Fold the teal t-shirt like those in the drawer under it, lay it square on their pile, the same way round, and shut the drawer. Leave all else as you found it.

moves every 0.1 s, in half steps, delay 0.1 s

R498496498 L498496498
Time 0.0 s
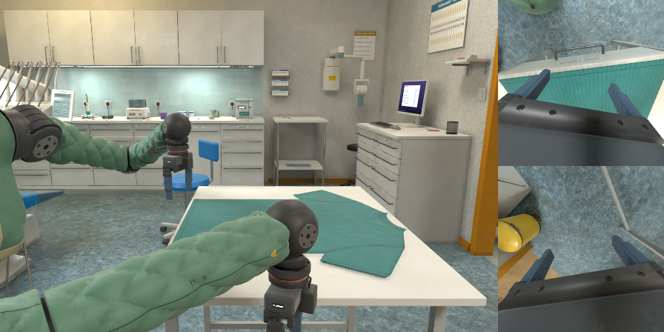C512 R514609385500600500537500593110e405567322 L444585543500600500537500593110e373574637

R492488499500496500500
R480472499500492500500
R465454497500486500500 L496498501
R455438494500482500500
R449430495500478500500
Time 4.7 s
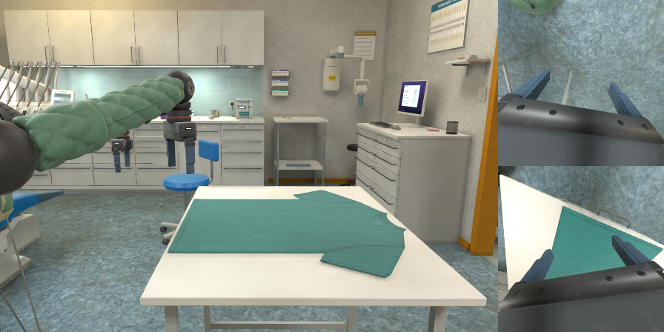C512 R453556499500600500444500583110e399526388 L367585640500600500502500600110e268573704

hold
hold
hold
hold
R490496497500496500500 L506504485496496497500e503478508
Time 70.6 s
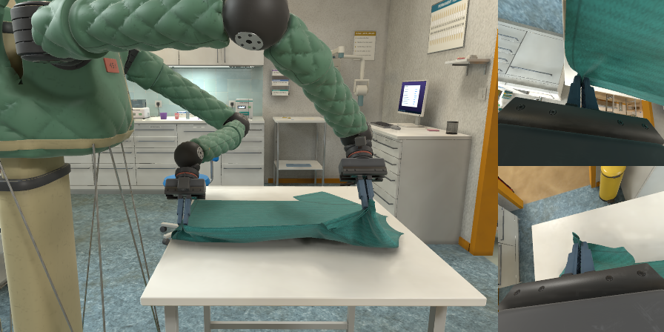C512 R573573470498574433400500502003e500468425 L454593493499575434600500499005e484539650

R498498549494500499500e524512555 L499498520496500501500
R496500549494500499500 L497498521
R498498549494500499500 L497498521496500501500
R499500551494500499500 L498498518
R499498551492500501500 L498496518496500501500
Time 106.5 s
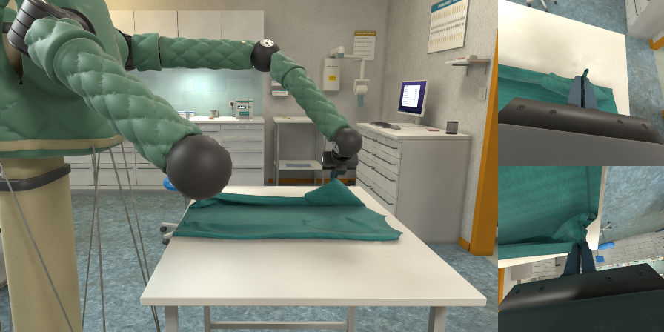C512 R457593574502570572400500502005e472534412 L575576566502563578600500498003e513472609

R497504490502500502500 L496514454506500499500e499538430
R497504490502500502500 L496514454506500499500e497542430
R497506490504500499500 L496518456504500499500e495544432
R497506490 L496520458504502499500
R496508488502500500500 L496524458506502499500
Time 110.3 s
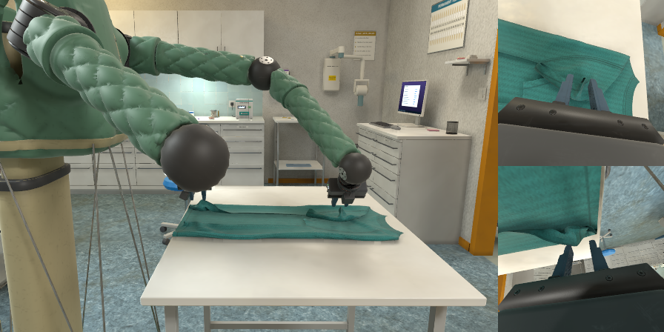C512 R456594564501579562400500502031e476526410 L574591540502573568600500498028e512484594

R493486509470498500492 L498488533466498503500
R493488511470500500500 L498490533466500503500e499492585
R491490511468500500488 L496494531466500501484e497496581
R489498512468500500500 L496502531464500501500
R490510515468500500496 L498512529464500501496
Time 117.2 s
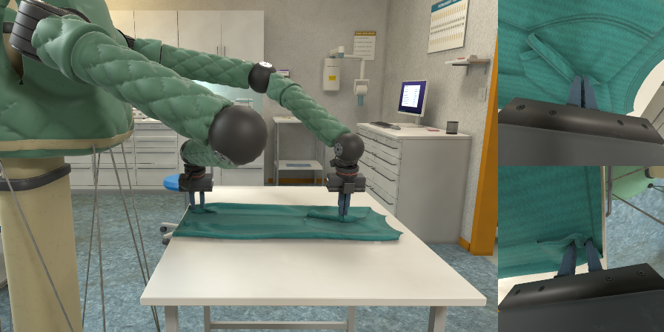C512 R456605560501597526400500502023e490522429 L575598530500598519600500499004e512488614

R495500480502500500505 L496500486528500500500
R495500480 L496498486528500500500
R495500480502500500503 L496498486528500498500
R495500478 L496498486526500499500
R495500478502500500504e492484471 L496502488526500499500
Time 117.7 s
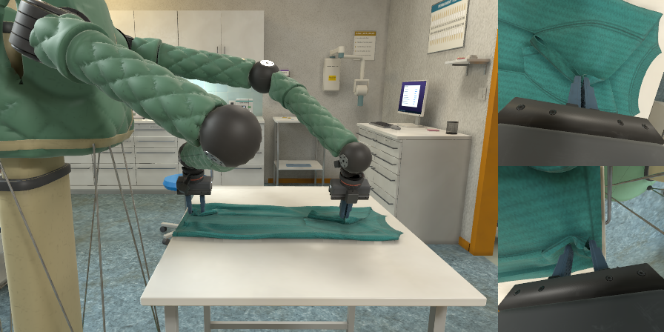C512 R456605554501596528400500502031e486521422 L575599526501590544600500499003e512489594

R495498478e492482471 L496504486528500498500
R497498478502500500503 L496504486528500498500
R495498476 L498502486526500499500
R495498476502500500504 L498504486526500499500
R497498478 L496504486528500498500
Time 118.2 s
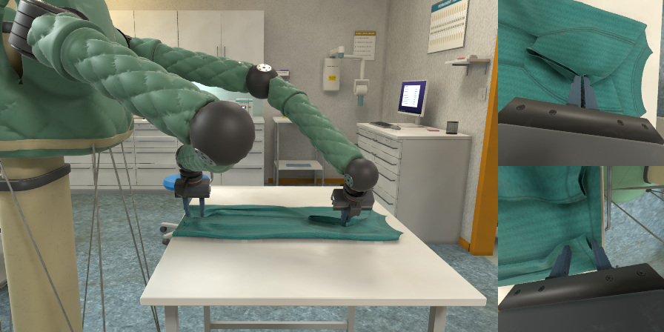C512 R455605547501596530400500502042e482519414 L575601521501576565600500499003e507496573

R497500478502500500500 L496502486526500499500e455570407
R496498482 L495502491520500499500
R496498488 L496502497516500500500
L496498501
R498498500
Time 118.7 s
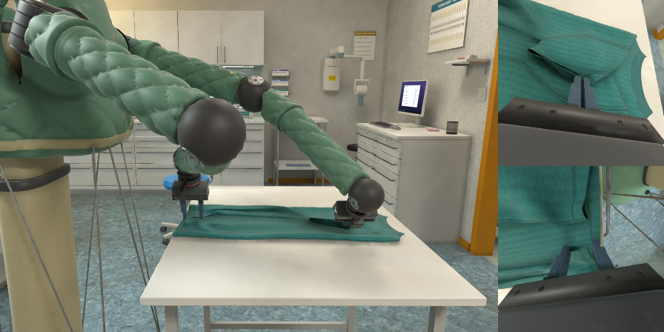C512 R455605542501595531400500502042e480517409 L574602518501561579600500499003e501505559

hold
hold
hold
hold
R498498502
R497498504
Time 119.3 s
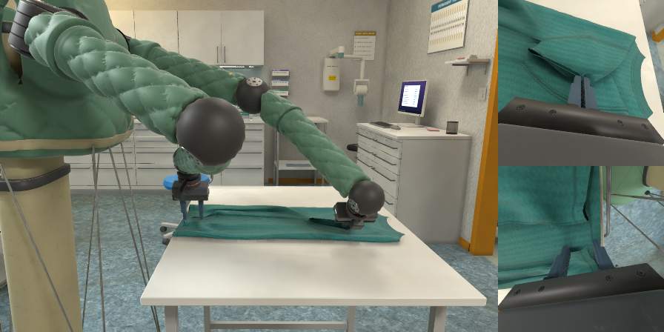C512 R455605542501595531400500502042e480517409 L574602518501561579600500499003e501505559

hold
hold
hold
L496496503500500500520
hold
hold
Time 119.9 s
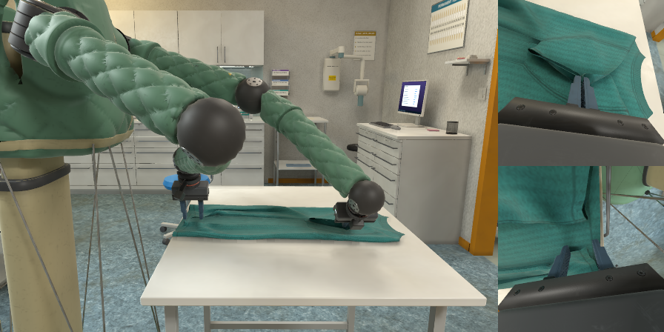C512 R454605542501595531400500502042e480518409 L574602518501561579600500499010e501505559

hold
R498492500 L496492497498500500505
R499478496500498500500 L496484482
R501464494 L497472476494500499507
R501452494498500500500 L497460480488496500500
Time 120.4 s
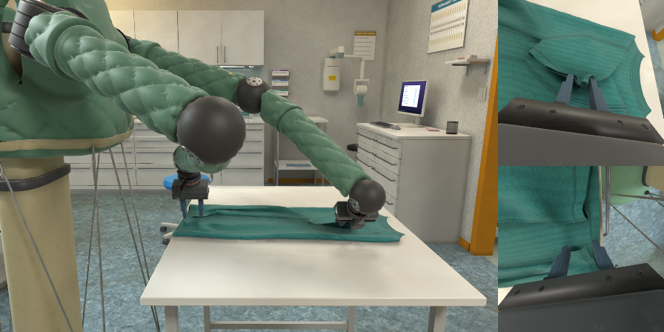C512 R455603541501595531400500502042e480515407 L574600515501562578600500499036e501504558

R504450499494500501496e518458500 L499452496482490498500
R504458503492502501500e524458511 L502454514475486497500
R509464507490502501492e524462515 L505454526471484498505
R509462507488502502500e522468515 L506450531471482498500
R509462507488502500496e522470515 L505448534471480498503
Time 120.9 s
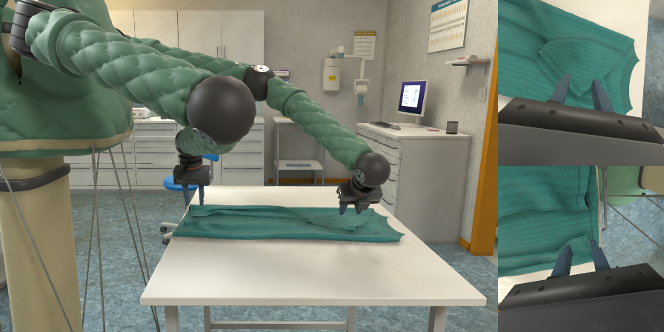C512 R457591541500597525400499503034e486506411 L576589516495577564600499510040e509491577

R509462507490502499500e520468517 L505450538471480498500
R509468507490502499500e520470515 L508454541473480496500
R509472507490502501500e519472518 L508462547477478495500
R509478509490502501496e518476516 L509468551479476493500
R511482509492504499500e517478518 L511472553481474490500e501494568
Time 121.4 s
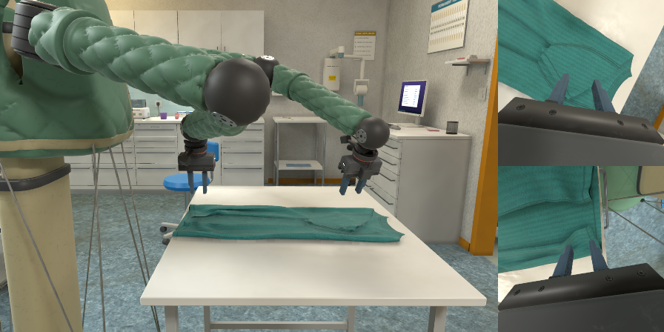C512 R460583543500599516400499505026e492499418 L578577527489590542596499529043e513483603

R513484508492504499500e515480518 L510476557483472490500e499496569
R512484511490502501500e515484518 L510476559483474492500e495500567
R513484510490502501496e515482520 L512476563483474490500
R513486510492502501500 L512476561481474490500
R513486510492502501500 L512478561481474490500
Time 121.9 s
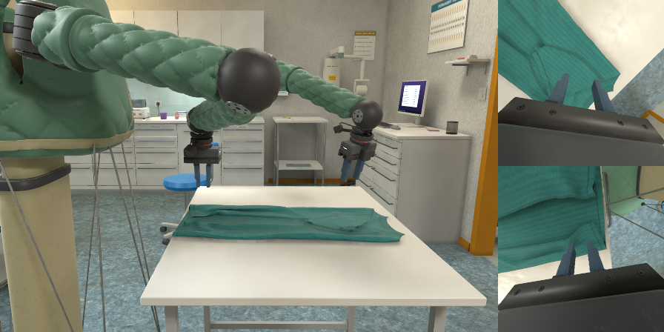C512 R464579545500600508400499508022e497494425 L582571543490597523585497552043e511480628

R513484510490502499500 L512478563483474490500
R511486509492502499500 L509480555485478492500
R509488507494502501500 L508482543487482494500e489502540
R504492503496502501497 L505488526492490497500e496502515
L501492508498496498500e499510496
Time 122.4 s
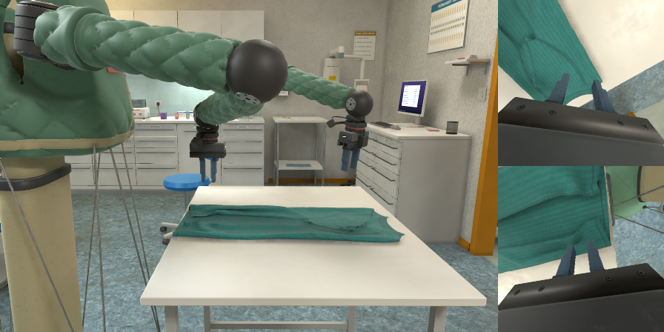C512 R468576547500600501400500510022e500491430 L585567557494600507573500569043e506478645

hold
hold
L498498500500500500500
hold
hold
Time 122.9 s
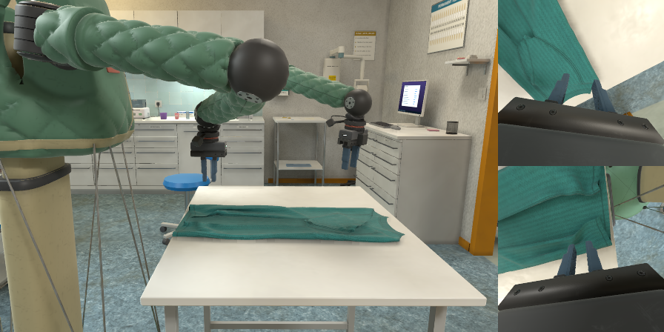C512 R468576547500600500400500510019e500491430 L585567558494600506572500569043e506479646

hold
hold
hold
L498496498
R498498498
hold
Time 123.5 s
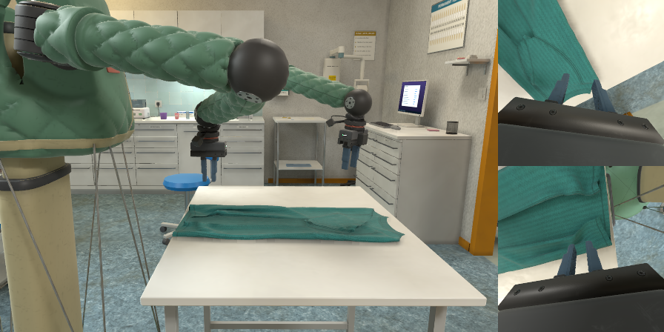C512 R468576547500600500400500510019e500491430 L585567558494600506572500569043e506479646

hold
hold
R515498490500506500500 L500500500500498500500
R534498479500510500503 L502502502500494498500
R554498469500516500500 L506506501500490498500
R569498460500522500500 L508506501498488498500
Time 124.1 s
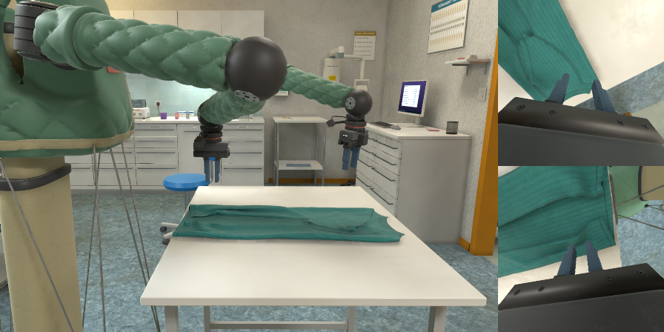C512 R473576544500600500401499515022e497490423 L586568558495600506570499572043e506480646

R575498456500524500500 L508508501498488498500
R577498455500524498500e476484453 L508508503498486498500
R575496458500522498500 L508508503497486496500
R575496460500522500504 L508508503499488496500
R577498457500524500500 L509510505500488498500
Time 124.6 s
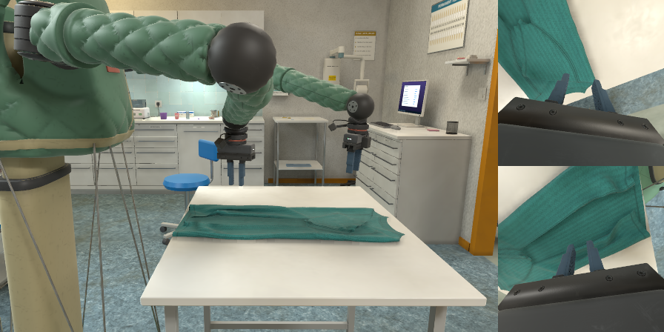C512 R494576532500600500407500537022e490486410 L589571558496600504560500580043e506482645

R577498457500524498505 L510508503498488498500
R577498457498524498500e487494478 L510508503498486498500
R575498458498524500500e492492487 L508508503499486496500
R575498460500524500500e492496489 L509508505499488496500
R578498461500524498503e492502489 L509508505498488498500
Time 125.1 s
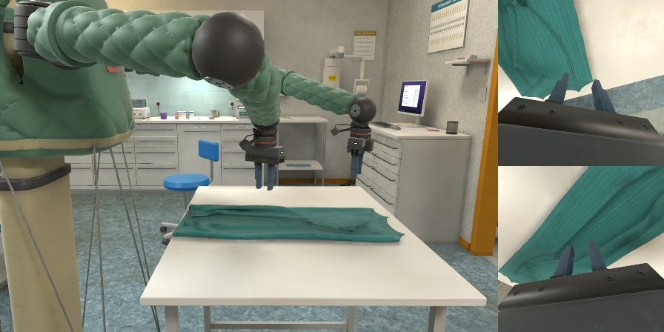C512 R516576520499600500418499557027e486484403 L592574559498600502550499587043e506484644

R578498463500524498500e498504498 L508510503498486498500
R578502463500526500500e503506506 L508512503497486496500
R578506465500526500500 L510512503497486496500
R579506469500526498500 L511512505500486498497
R581508471500526498500 L510514503500486498500
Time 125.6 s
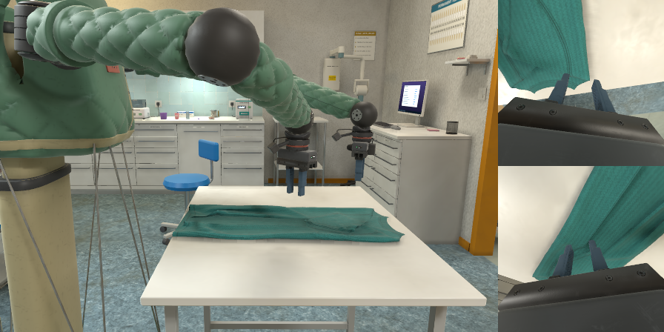C512 R539577510499600500434499575030e485485402 L596578560499600500538500592043e506487643

R579510473500526498504e518516528 L510514503500488498497
R580512477498528498500e520514532 L511516505500488500500
R582514479498528498505e526518541 L511516505500488500500
R582518483500528500500e526524545 L511518505500488500500
R583520487500530500500e527526549 L510520503500488500500
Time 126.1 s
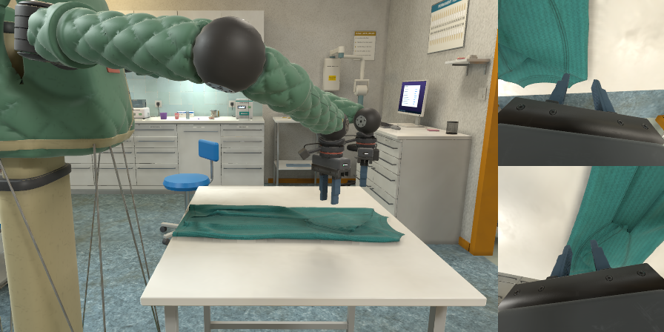C512 R562582503500600500455500590035e488487408 L600583560500600500527500596040e507490640

R583522487500532498500e530526555 L512520500500486500500
R582524491500530498500 L512518500500486498500
R582522491500530498503 L512518502500488498500
R582522491500530498504 L510520503500488500500e506526451
R582524491500530498500 L510520503500486500500e505526449
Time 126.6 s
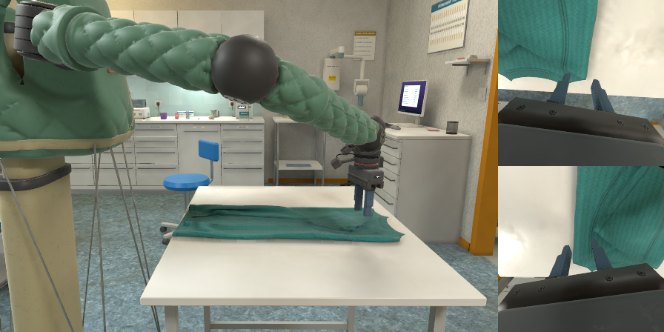C512 R585589499499600500483500599039e495493421 L604590560500600500515500599040e507494634

R578524492500530498500 L510518503500488498500e504528453
R563518492498524498500 L508514503500490500500
R546510494498516498500 L506508501500492500500
R520502499500508498500 L502502500
R504498501
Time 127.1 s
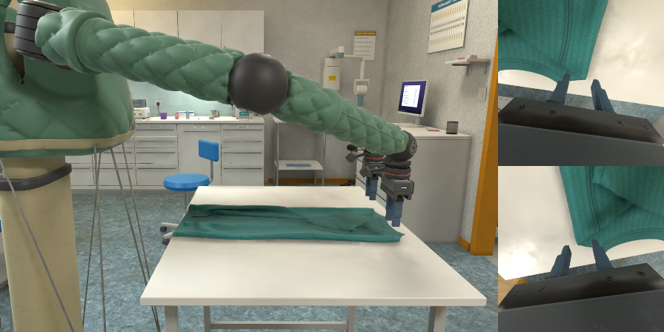C512 R603594497499600500505500600039e499498433 L607595560499600500505500600040e508497631

hold
hold
hold
hold
R498496502
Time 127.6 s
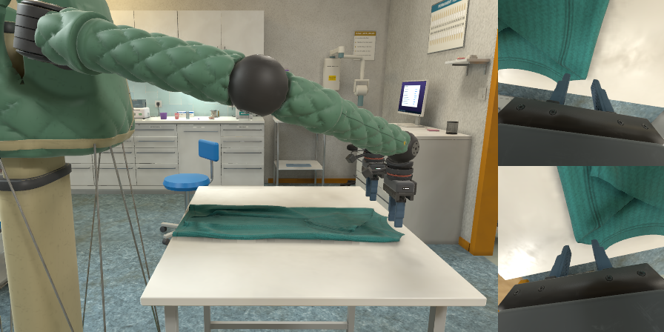C512 R603595497500600500505500600039e499498433 L607595560500600500505500600040e508497631

R499496504
hold
hold
hold
R496502501 L496502501
R496512501 L496512503
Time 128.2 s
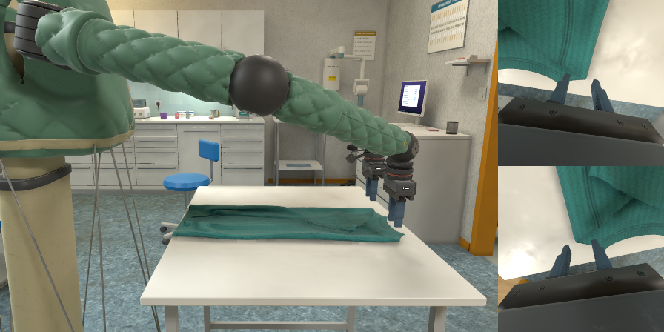C512 R603595497500600500505500600039e499498433 L607595560500600500505500600040e508497631

R496522501 L496522503
R496526501e509526539 L496528503
R494528501e507524537 L496532501
R494528501 L496530503
R494522501 L496520503
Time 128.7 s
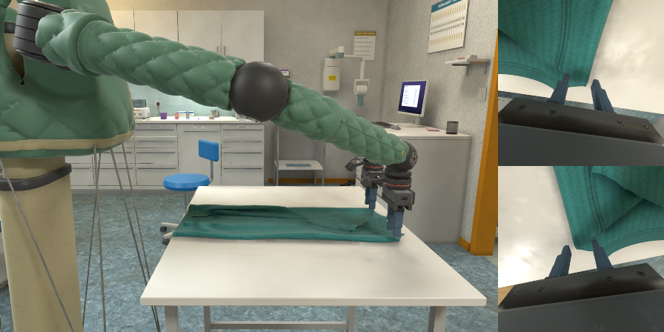C512 R602603497500600500505500600039e499502435 L606603560500600500505500600040e507502628

R494516501 L494514503
L496506503
hold
hold
hold
hold
